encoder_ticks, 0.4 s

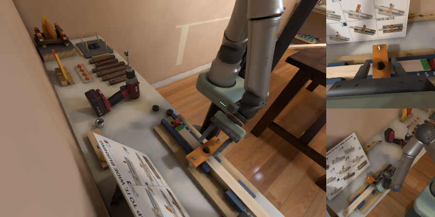R joints -21 29 32 138 -114 53 -28, 425 254 98, 76 -1 -65, -2 -100 0, 57. Torso joints 541. Base. Camera 767 380 588, -46 -52 -71, -80 60 8
1811,2381,2413,3621,748,2656,1734,57,541,0,0,2048

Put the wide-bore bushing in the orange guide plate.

1869,2342,2369,3589,831,2627,1682,57,541,0,0,2048
